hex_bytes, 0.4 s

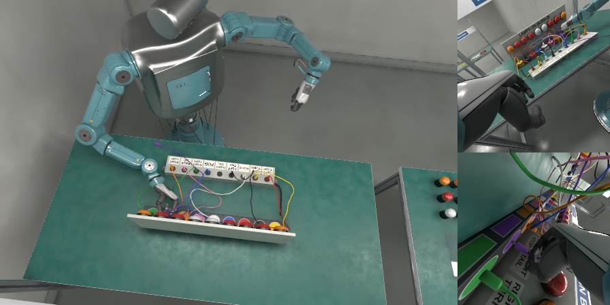R -225 1206 247, -13 24 -96, 99 4 -12, 0, tips 18 39 108, 19 52 109, 6 44 67. L 334 1104 753, -25 97 5, 19 0 98, 10, tips 18 -29 106, 18 -65 107, 6 -44 74. Base. Camera 1293, 3 91 41, 100 -3 0

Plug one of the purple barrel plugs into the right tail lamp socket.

88B8047FE800800800FFF8008008008008008008007FE812800800800800800800E5A800800800800800800800800800800800800
